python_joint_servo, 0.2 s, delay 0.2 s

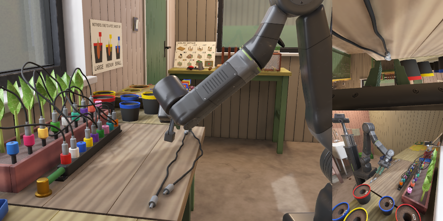R joints 8 29 103 -58 72 -51, 442 -269 43, -21 -79 -58, 97 -26 0, 24. Torso joints 227. Base. Camera 522 716 314, -2 -98 -22, -100 2 0
arm.servo_j([0.137, 0.500, 1.793, -1.015, 1.253, -0.897])
arm.gripper.move(0.024)
torso.move(0.227)
base.move(0.000, 0.000, 0.000)

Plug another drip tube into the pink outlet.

arm.servo_j([0.156, 0.500, 1.801, -1.030, 1.230, -0.903])
arm.gripper.move(0.020)
